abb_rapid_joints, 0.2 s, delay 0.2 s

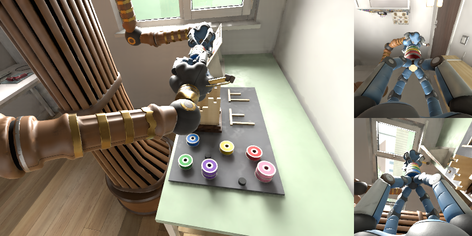R joints 93 60 -129 111 149 -51 99, 434 -125 341, 6 100 -2, -54 1 -84, 21, tips 0 -19 178, 19 -3 179, 2 21 179, -21 2 179. L joints -54 -18 51 109 105 -87 -128, 441 35 338, -5 -100 2, 70 -5 -71, 16, tips 0 18 178, 17 -1 178, -1 -18 178, -18 0 178. Torso joints 540. Base. Camera 470 -690 602, -17 73 -66, 99 13 -11
T_ROB_R: MoveAbsJ [92.7,59.6,-129.0,111.4,148.9,-51.3,99.3], vmax, fine, tool0;
T_ROB_R: g_MoveTo 21.0;
T_ROB_R: Set_thumb [0.0,-19.3,178.0];
T_ROB_R: Set_index [18.9,-2.8,179.0];
T_ROB_R: Set_middle [1.5,21.3,178.6];
T_ROB_R: Set_ring [-21.3,2.2,179.0];
T_ROB_L: MoveAbsJ [-53.7,-18.0,50.7,108.6,104.8,-86.5,-128.2], vmax, fine, tool0;
T_ROB_L: g_MoveTo 15.8;
T_ROB_L: Set_thumb [0.0,17.8,177.8];
T_ROB_L: Set_index [17.4,-0.5,178.0];
T_ROB_L: Set_middle [-0.9,-17.6,178.1];
T_ROB_L: Set_ring [-17.8,0.5,178.1];
Set_torso [540.3];
Set_base [0.0,0.0,0.0];

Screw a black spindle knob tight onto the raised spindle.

T_ROB_R: MoveAbsJ [93.3,58.9,-128.6,111.3,147.8,-52.0,107.3], vmax, fine, tool0;
T_ROB_R: g_MoveTo 6.1;
T_ROB_R: Set_thumb [0.0,-15.1,176.1];
T_ROB_R: Set_index [9.9,3.8,175.0];
T_ROB_R: Set_middle [-1.5,12.7,174.2];
T_ROB_R: Set_ring [-10.8,-2.2,174.6];
T_ROB_L: MoveAbsJ [-53.7,-18.0,50.7,108.6,104.9,-86.6,-128.3], vmax, fine, tool0;
T_ROB_L: g_MoveTo 1.3;
T_ROB_L: Set_thumb [1.0,4.8,170.8];
T_ROB_L: Set_index [-7.5,0.7,162.1];
T_ROB_L: Set_middle [2.4,4.5,164.6];
T_ROB_L: Set_ring [3.3,-2.9,165.1];
Set_base [0.0,-0.2,0.0];
